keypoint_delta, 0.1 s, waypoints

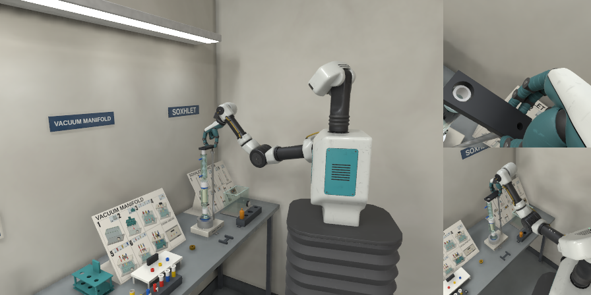R -62 289 1577, -1 100 -2, -87 0 50, 34, tips 15 21 124, 24 70 125, 6 70 125, -10 43 56, -22 42 51. Base. Camera 766, 0 19 98, 100 1 0

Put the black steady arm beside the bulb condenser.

R501508500487500507511500493t503528491i498485496m499486495r501499501l501499501 B500500500
